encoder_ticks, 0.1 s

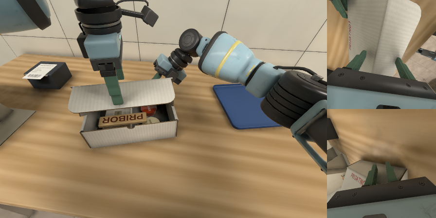R joints 116 17 -76 50 111 -74 28, 687 -58 853, 1 64 -77, 0 -77 -64, 25. L joints 146 16 -91 84 110 -97 -21, 520 39 996, 1 0 -100, -100 1 -1, 83. Torso joints 298. Base. Head -10 45. Camera 227 -14 1200, 70 -12 -71, -17 -98 0
3373,2245,1186,2613,3313,1208,2362,25,3708,2226,1018,3003,3302,940,1809,83,298,0,0,2048,1933,2560

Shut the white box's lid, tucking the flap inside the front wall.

3371,2255,1185,2641,3308,1216,2381,0,3706,2232,1017,3007,3290,947,1800,83,297,0,0,2048,1933,2560
